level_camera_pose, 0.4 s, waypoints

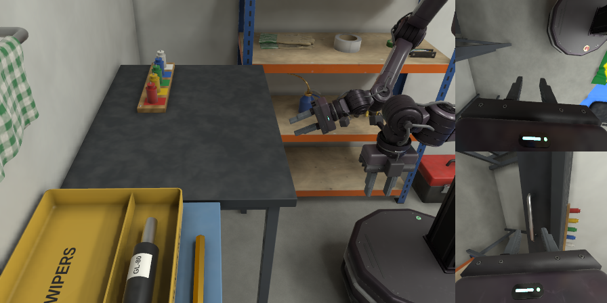R 235 672 1078, -90 43 -3, -43 -90 -2, 42. L 367 605 688, 0 100 0, 100 0 4, 36. Base. Camera 1422, 1 58 81, 100 -1 0
R559668520410543497457410498042 L592651422500600500600500504036 B500500500

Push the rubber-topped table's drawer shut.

R559668520410543497457410498072 L592651422500600500600500504035
